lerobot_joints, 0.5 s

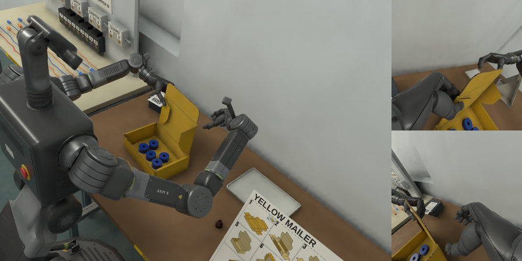R joints 53 27 -26 73 82 -73 17, 584 -121 228, -26 71 -65, 95 32 -3, 59, tips 14 6 124, 21 80 125, 4 79 126, -13 78 122, -28 81 109. L joints 48 26 -29 69 95 -70 15, 555 90 190, -40 -80 -46, -91 39 11, 1, tips 16 -30 124, 21 -47 124, 4 -45 124, -13 -47 122, -27 -49 109. Torso joints 313. Base. Camera -322 -838 1171, 57 49 -66, 73 -68 12
{"right_j1.pos": 53.0, "right_j2.pos": 26.9, "right_j3.pos": -26.0, "right_j4.pos": 73.4, "right_j5.pos": 82.0, "right_j6.pos": -73.0, "right_j7.pos": 17.4, "right_grip.pos": 61, "right_thumb_x.pos": 14.4, "right_thumb_y.pos": 5.6, "right_thumb_z.pos": 123.9, "right_index_x.pos": 21.4, "right_index_y.pos": 79.5, "right_index_z.pos": 125.0, "right_middle_x.pos": 4.5, "right_middle_y.pos": 78.9, "right_middle_z.pos": 125.6, "right_ring_x.pos": -12.8, "right_ring_y.pos": 78.0, "right_ring_z.pos": 121.6, "right_little_x.pos": -27.9, "right_little_y.pos": 80.6, "right_little_z.pos": 109.4, "left_j1.pos": 47.8, "left_j2.pos": 26.0, "left_j3.pos": -28.6, "left_j4.pos": 69.3, "left_j5.pos": 95.4, "left_j6.pos": -70.5, "left_j7.pos": 14.6, "left_grip.pos": 1, "left_thumb_x.pos": 15.5, "left_thumb_y.pos": -29.9, "left_thumb_z.pos": 123.5, "left_index_x.pos": 20.8, "left_index_y.pos": -46.6, "left_index_z.pos": 124.4, "left_middle_x.pos": 4.3, "left_middle_y.pos": -44.6, "left_middle_z.pos": 124.0, "left_ring_x.pos": -12.7, "left_ring_y.pos": -47.0, "left_ring_z.pos": 121.8, "left_little_x.pos": -27.4, "left_little_y.pos": -49.1, "left_little_z.pos": 109.5, "t1.pos": 313.1, "forward.pos": 0.0, "left.pos": 0.0, "turn_left.pos": 0.0}

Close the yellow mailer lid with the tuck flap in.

{"right_j1.pos": 69.1, "right_j2.pos": 15.9, "right_j3.pos": -43.9, "right_j4.pos": 78.7, "right_j5.pos": 49.4, "right_j6.pos": -72.4, "right_j7.pos": 33.8, "right_grip.pos": 52, "right_thumb_x.pos": 15.4, "right_thumb_y.pos": 14.2, "right_thumb_z.pos": 124.2, "right_index_x.pos": 21.5, "right_index_y.pos": 79.4, "right_index_z.pos": 124.9, "right_middle_x.pos": 4.5, "right_middle_y.pos": 79.2, "right_middle_z.pos": 125.6, "right_ring_x.pos": -12.7, "right_ring_y.pos": 79.6, "right_ring_z.pos": 121.2, "right_little_x.pos": -28.0, "right_little_y.pos": 81.2, "right_little_z.pos": 109.3, "left_j1.pos": 47.7, "left_j2.pos": 25.9, "left_j3.pos": -28.6, "left_j4.pos": 69.1, "left_j5.pos": 95.5, "left_j6.pos": -70.6, "left_j7.pos": 14.1, "left_grip.pos": 0, "left_thumb_x.pos": 11.4, "left_thumb_y.pos": -63.7, "left_thumb_z.pos": 108.6, "left_index_x.pos": 17.8, "left_index_y.pos": -22.7, "left_index_z.pos": 110.4, "left_middle_x.pos": 5.2, "left_middle_y.pos": -36.4, "left_middle_z.pos": 119.0, "left_ring_x.pos": -12.6, "left_ring_y.pos": -46.9, "left_ring_z.pos": 121.8, "left_little_x.pos": -27.4, "left_little_y.pos": -49.0, "left_little_z.pos": 109.5, "t1.pos": 312.9, "forward.pos": 0.0, "left.pos": 0.0, "turn_left.pos": 0.0}
